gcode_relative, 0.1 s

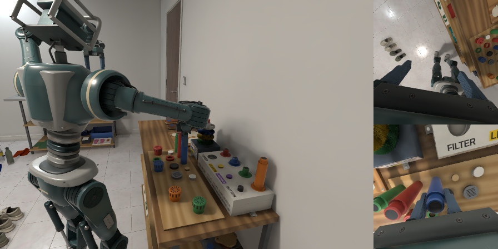R 445 -328 139, 5 -5 -100, -73 -68 -1, 38. L 353 221 504, 0 0 -100, 0 -100 0, 110. Base. Camera -439 -755 583, 86 40 -32, 44 -90 5

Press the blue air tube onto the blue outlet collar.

T1 G91 G1 X0.0 Y0.0 Z3.9 A0.0 B0.0 C0.0 S26.1
